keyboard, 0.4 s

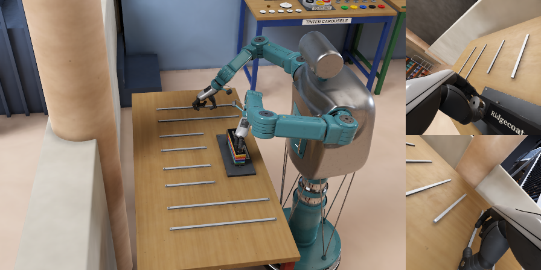R 39 1248 1824, 0 100 0, -99 0 -14, 32, tips 15 14 109, 16 79 110, 6 43 74. L 195 1223 1509, 0 100 0, 34 0 94, 25, tips 15 -27 124, 21 -66 126, 4 -67 125. Base. Camera 1333, 2 61 79, 100 -2 0

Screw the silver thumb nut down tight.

L> d1 w1 e9 x17 thumb 1 -9 -2 index 0 4 -2 middle 0 4 -1
